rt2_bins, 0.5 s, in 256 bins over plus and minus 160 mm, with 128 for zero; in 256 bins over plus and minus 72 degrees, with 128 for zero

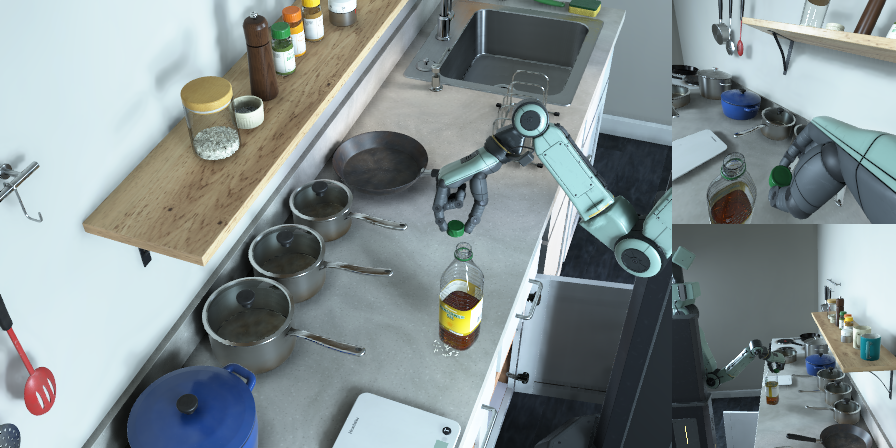R 123 -494 264, 38 4 -93, 31 -95 8, 17, tips 19 30 148, 20 80 150, 8 53 78, -13 50 70. Camera 1346 -137 1429, -66 -34 -67, -41 91 -6

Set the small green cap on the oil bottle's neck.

0 148 137 159 130 129 143 250 128 128 128 128 128 128 128 128 127 128 128 127
